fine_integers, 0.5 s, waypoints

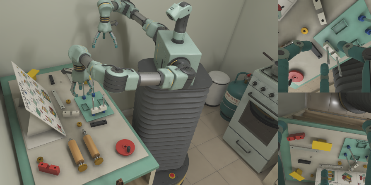R 400 -299 1099, 0 0 -100, 0 100 0, 142, tips 0 -82 147, 71 41 147, -71 41 147. L 543 87 1011, -1 0 -100, 19 -98 0, 54, tips 0 35 146, 30 -18 147, -30 -18 147. Base. Camera 480 1108 1847, -19 -75 -63, -98 17 9
39954,-29926,109903,-10,-31393,5,14210,0,-8183,14668,7069,4081,14674,-7070,4079,14674,54325,8696,101084,-31241,-2987,133,5392,0,3518,14641,2995,-1751,14670,-3022,-1768,14689,0,0,0

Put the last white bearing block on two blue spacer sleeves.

39906,-29919,109926,-8,-31394,11,14210,0,-8180,14669,7067,4080,14675,-7068,4078,14675,61451,8579,89115,-31356,435,-17,5405,0,3445,14667,3020,-1835,14651,-3070,-1821,14682,-5,8,3
